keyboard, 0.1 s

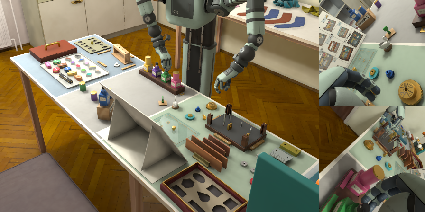R 37 840 1618, 0 100 1, 49 1 -87, 10, tips 13 27 105, 20 51 106, 5 50 106, -8 34 55. L 298 830 1379, 0 100 1, 94 -1 33, 25, tips 13 -20 104, 20 -59 106, 5 -58 105, -8 -34 55. Base. Camera 942, 0 56 83, 100 0 0

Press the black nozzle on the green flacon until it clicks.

R> x10 thumb 0 -2 0 index 0 2 0 middle 0 -2 0 L> x1
